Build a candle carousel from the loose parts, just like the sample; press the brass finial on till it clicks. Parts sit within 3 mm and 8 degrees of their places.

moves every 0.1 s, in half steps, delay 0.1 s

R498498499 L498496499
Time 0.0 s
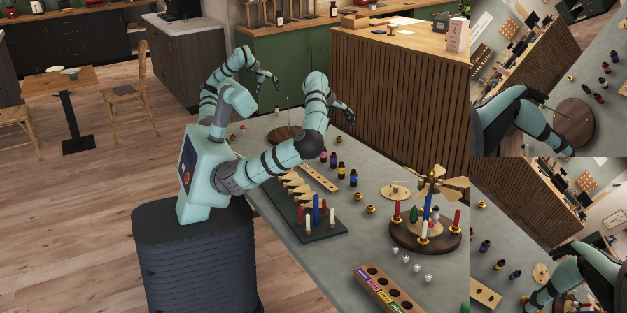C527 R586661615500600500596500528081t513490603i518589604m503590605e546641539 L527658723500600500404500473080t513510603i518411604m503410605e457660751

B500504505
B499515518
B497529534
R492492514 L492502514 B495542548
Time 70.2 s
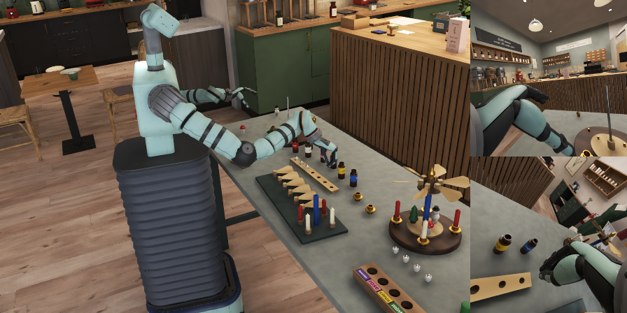C527 R576701611500600500591500458000t512536604i518544605m503541605e494664576 L512680755576565492456541420080t513510603i518411604m503410605e401669770

B500500472
B501500484
B501500494
hold
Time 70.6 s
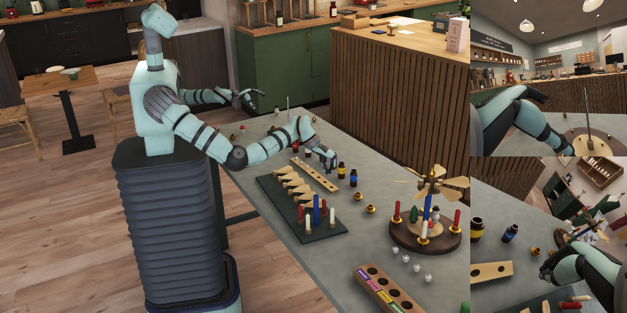C527 R573701601500600500588500453000t512536604i518544605m503541605e490664571 L518680750575565487452541423080t513510603i518411604m503410605e408669771

hold
hold
hold
hold
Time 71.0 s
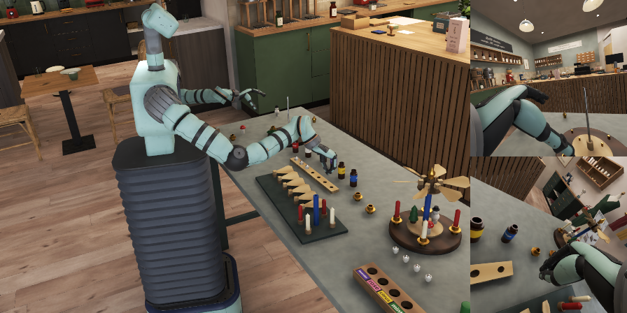C527 R574701602500600500588500453000t512536604i518544605m503541605e490664572 L518680750575565487452541423080t513510603i518411604m503410605e407669771

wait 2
Lm500501500
Li498500500m500516499
Li497500500m500537488
Li496500500m501548468
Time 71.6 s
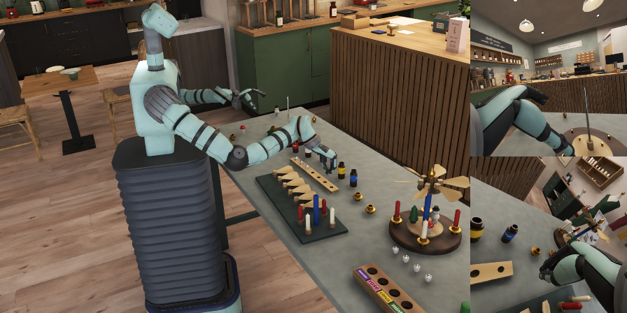C527 R574701602500600500588500453000t512536604i518544605m503541605e490664572 L518680750575565487452541423079t513510603i516411604m503427604e407669771

Li497500500m502537463
Li498500500m502518471
Lm501505487
Lm500502494
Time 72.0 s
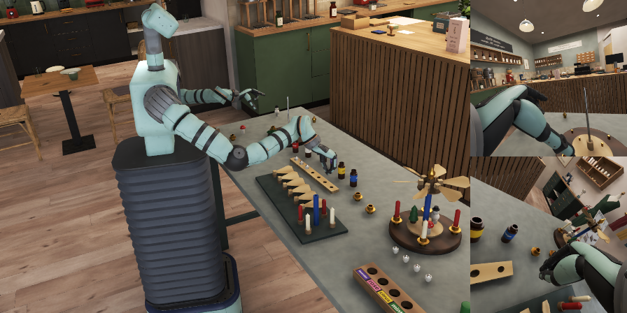C527 R574701602500600500588500453000t512536604i518544605m503541605e490664572 L518680750575565487452541423060t513510603i513411604m505463566e407669771

Li500501500m500500496
L502510497t500494501i500506501
L507530493t500489501i500511501
L515554488500502500500t500488501i499514501
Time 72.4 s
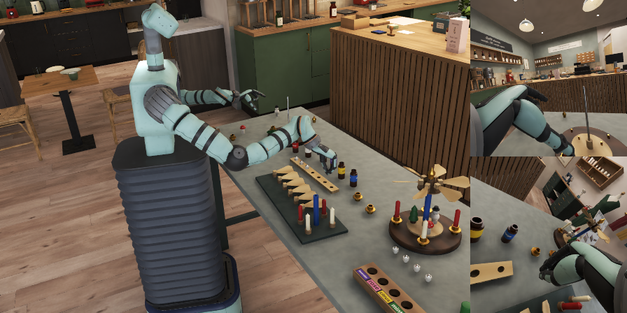C527 R574701602500600500588500453000t512536604i518544605m503541605e490664572 L519684749575565487452541423052t513505604i513417605m505463563e408671769

L521572485t500487500i500514500e513528475
L522582483500504500500t500488500i500513500e518530471
L522586483t500488500i500511500e520532468
L518574486500502500500t500494500i500505500e518528471
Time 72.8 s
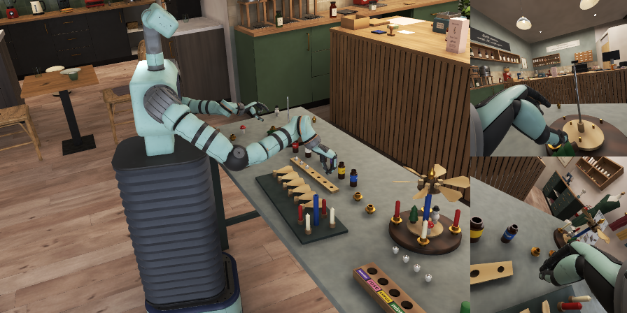C527 R574701602500600500588500453000t512536604i518544605m503541605e490664572 L525704745575564485450541424027t513489605i513435605m505463563e411678763

L512552489500502500500t500496500i500504500
L503530495t500498500
L499510497t500497500
Lt500496500i500505500
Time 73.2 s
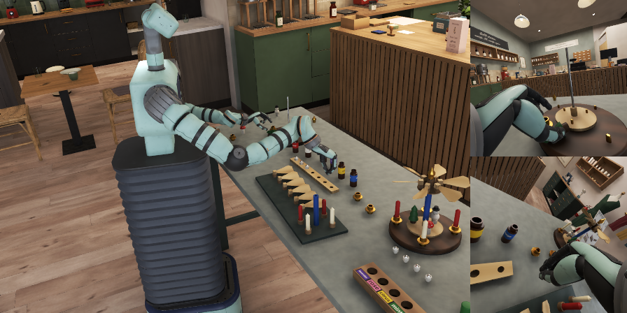C527 R574701602500600500588500453000t512536604i518544605m503541605e490664572 L526710744575564485449541424024t513487605i513437605m505463563e413681759

Lt501484497i502516496m500500497
Lt500496499i500504499m500500499
Lt499502500i499495500
Lt499507501m500500501
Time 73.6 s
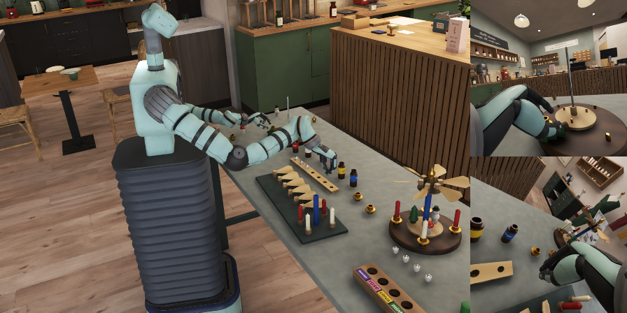C527 R574701602500600500588500453000t512536604i518544605m503541605e490664572 L526710744575565485449541424013t513480603i514444604m505463561e413681759

Lm500500501
Li500498501
L502502501502500504500t500502500i500498500
L510510504504498509500i500498500
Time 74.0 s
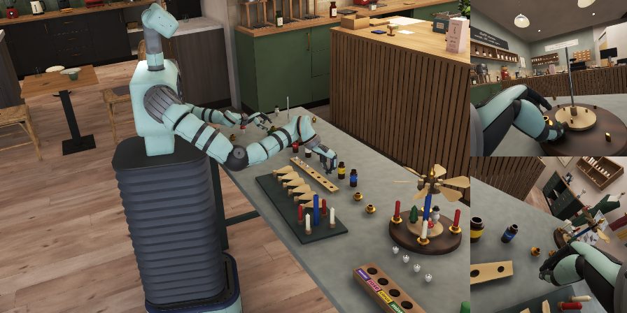C527 R574701602500600500588500453000t512536604i518544605m503541605e490664572 L527711745573566486448541425022t512485604i513437605m505463562e414681759

L515516507503496514500
L517522506502496515500
L517522503501498510500
L512522503
